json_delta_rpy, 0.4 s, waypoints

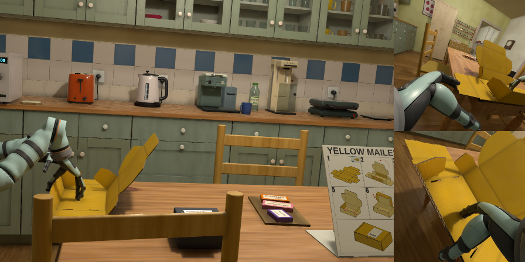R 494 -49 30, -30 -11 -95, 88 34 -32, 81, tips 13 -7 103, 17 89 104, 3 90 105. L 429 232 34, 24 -88 -40, -97 -26 0, 81, tips 12 9 104, 17 -85 106, 3 -88 105. Base. Camera 738 -1514 460, 11 98 -14, 99 -10 8

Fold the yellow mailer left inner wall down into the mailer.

{"right": {"position": {"x": -0.5, "y": -3.4, "z": -15.0}, "rotation": {"roll": -1.3, "pitch": 3.1, "yaw": -0.7}, "grip": 0.84, "thumb": {"thumb_x": -1.0, "thumb_y": 5.9, "thumb_z": 1.8}, "index": {"index_x": 0.0, "index_y": -3.0, "index_z": 2.0}, "middle": {"middle_x": -4.0, "middle_y": -10.0, "middle_z": 3.0}}, "left": {"position": {"x": 6.6, "y": 3.2, "z": -32.6}, "rotation": {"roll": -0.1, "pitch": 0.0, "yaw": -0.5}, "thumb": {"thumb_x": -0.1, "thumb_y": 0.1, "thumb_z": 0.4}, "index": {"index_x": 0.0, "index_y": -4.0, "index_z": -1.0}, "middle": {"middle_x": 0.0, "middle_y": -1.0, "middle_z": 0.0}}}
